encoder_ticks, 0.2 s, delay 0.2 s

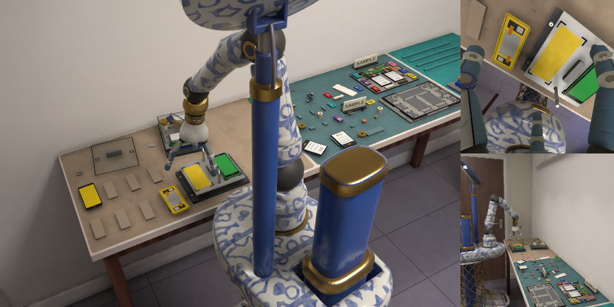R joints -7 6 5 132 12 40 99, 371 100 127, 2 15 -99, -10 -98 -15, 142, tips 0 -82 147, 71 41 147, -72 41 147. Torso joints 550. Base. Camera -598 571 1046, 65 -41 -64, -56 -83 -4
1969,2113,2105,3554,2181,2501,3176,142,0,-82,147,71,41,147,-72,41,147,550,0,0,2048

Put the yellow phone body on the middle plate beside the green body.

1838,2224,2168,3513,2167,2401,3357,142,0,-83,147,71,41,147,-71,41,147,550,0,0,2048
